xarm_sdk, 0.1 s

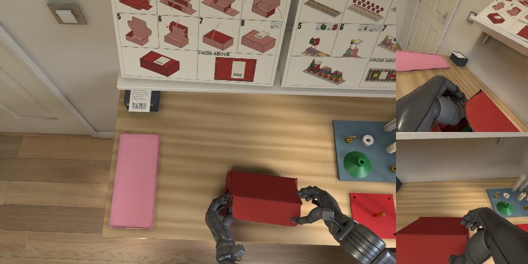R 521 -59 215, -6 56 -83, 94 -25 -24, 67, tips 15 5 124, 21 88 125, 4 88 125, -12 88 122, -26 87 110. L 523 134 120, 86 -35 -37, -37 -93 0, 0, tips 16 -39 124, 21 -55 126, 4 -54 126, -12 -54 121, -27 -53 109. Base. Camera 369 202 1163, 33 6 -94, 16 -99 -1
right.set_servo_cartesian([520.8, -59.3, 215.4, -163.8, -30.4, 66.6])
right.set_gripper_position(596)
right.move_thumb(14.8, 5.4, 124.2)
right.move_index(20.9, 87.5, 125.1)
right.move_middle(3.7, 87.9, 125.4)
right.move_ring(-12.3, 88.1, 121.6)
right.move_little(-26.4, 86.9, 109.8)
left.set_servo_cartesian([522.9, 133.7, 119.7, 179.8, -68.2, -21.7])
left.set_gripper_position(3)
left.move_thumb(15.6, -39.1, 124.2)
left.move_index(20.9, -55.3, 125.5)
left.move_middle(3.9, -53.7, 126.0)
left.move_ring(-12.5, -53.8, 120.9)
left.move_little(-27.3, -53.3, 108.5)
base.move(0.0, 0.0, 0.0)

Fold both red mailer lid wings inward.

right.set_servo_cartesian([525.3, -30.5, 216.6, -162.2, -24.5, 73.9])
right.set_gripper_position(599)
right.move_thumb(14.9, 5.1, 124.2)
right.move_index(20.9, 87.7, 125.0)
right.move_middle(3.7, 88.6, 125.2)
right.move_ring(-12.3, 88.2, 121.6)
right.move_little(-27.3, 90.5, 108.3)
left.set_servo_cartesian([523.2, 133.2, 118.8, 179.3, -68.0, -21.5])
left.set_gripper_position(4)
left.move_thumb(15.6, -49.1, 120.3)
left.move_index(20.6, -48.0, 122.8)
left.move_middle(4.9, -46.6, 123.0)
left.move_ring(-12.4, -53.8, 120.9)
left.move_little(-27.3, -54.2, 108.5)
